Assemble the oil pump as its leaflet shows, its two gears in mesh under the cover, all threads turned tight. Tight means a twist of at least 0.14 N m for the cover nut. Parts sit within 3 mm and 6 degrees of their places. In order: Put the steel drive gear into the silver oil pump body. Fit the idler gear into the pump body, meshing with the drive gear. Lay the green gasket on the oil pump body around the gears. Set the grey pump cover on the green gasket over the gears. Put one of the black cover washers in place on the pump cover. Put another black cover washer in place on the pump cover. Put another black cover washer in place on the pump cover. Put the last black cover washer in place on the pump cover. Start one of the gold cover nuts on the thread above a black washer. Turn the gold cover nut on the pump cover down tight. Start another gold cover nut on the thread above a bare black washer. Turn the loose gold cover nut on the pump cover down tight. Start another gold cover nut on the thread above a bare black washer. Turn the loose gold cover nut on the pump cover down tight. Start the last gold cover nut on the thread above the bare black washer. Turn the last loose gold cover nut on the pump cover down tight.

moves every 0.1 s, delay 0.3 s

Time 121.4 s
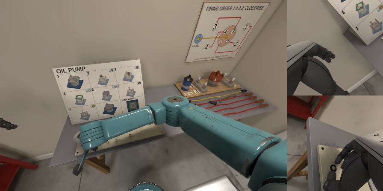C544 R439619288500600500410500543011t518529607i517565608m507544574e530573304 L383583278500600500525500403096t515512623i521394624m504394625e376520184 E486544

Ri500495500
Rt500498499i500499499
Rt500501498i500498498m500500498
Rm500500497
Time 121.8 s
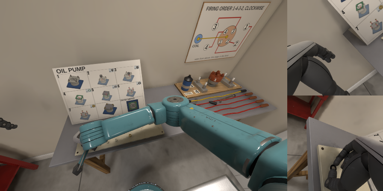C544 R439619288500600500410500543003t518533607i518559608m507544574e530573304 L383583278500600500525500403096t515512623i521394624m504394625e376520184 E486544

Rt501503499i501496499m500500497
Rt500503499i501495498m500500497
Rt500503499m500500497
Rm500500497
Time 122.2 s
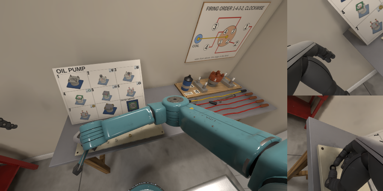C544 R439619288500600500410500543003t518533606i518558608m507544571e530572304 L383583278500600500525500403096t515512623i521394624m504394625e376520184 E486544

Rm500500497
Rm500500497
R500498500
R500494500t500503498m500500497e499494502
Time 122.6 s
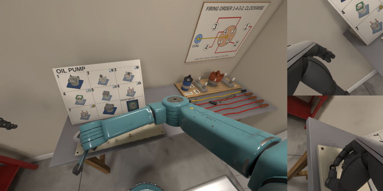C544 R439619288500600500410500543003t518533606i518558608m507544567e530572304 L383583278500600500525500403096t515512623i521394624m504394625e376520184 E486544

R500489500e499491503
R500485500
R500482500m500501499
R502481500
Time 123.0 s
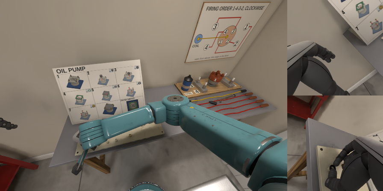C544 R439618288500600500410500543003t518533607i518558608m507544564e530572304 L383583278500600500525500403096t515512623i521394624m504394625e376520184 E486544

R512486505
R525492511
R540494518
R549493521e551494517
